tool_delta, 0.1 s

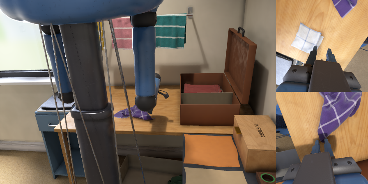R 25 684 1336, -16 98 13, 17 -11 98, 18. L -394 623 1492, 21 97 8, 8 6 -100, 35. Base. Camera 1516, -3 38 92, 100 8 0

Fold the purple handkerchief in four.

R501502496500500500514 L516507509501499489500 B500500500
